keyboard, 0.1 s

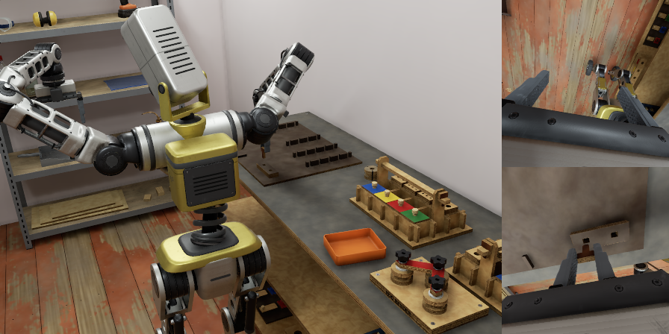R 13 764 1894, 0 100 0, 39 0 -92, 27. L -600 493 1510, 0 100 0, 92 0 39, 110. Base. Camera 1713, -2 41 91, 100 6 0

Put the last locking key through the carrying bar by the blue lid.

R> d12 r18 s8 q3 x27
